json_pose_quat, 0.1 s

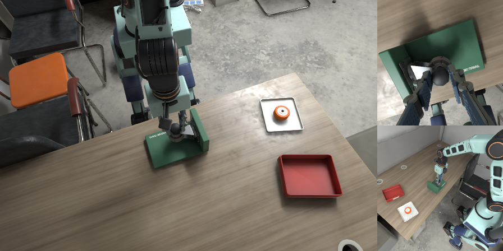R 477 13 99, 0 0 -100, 1 -100 0, 30. Base. Camera 798 1 693, -47 8 -88, 25 97 -5
{"arm": {"position": [0.477, 0.013, 0.099], "rotation": [0.002, -1.000, -0.006, -0.001], "gripper": 0.030}, "base": [0.000, 0.000, 0.000]}

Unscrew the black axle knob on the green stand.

{"arm": {"rotation": [-0.002, -0.994, -0.106, -0.002], "gripper": 0.020}}
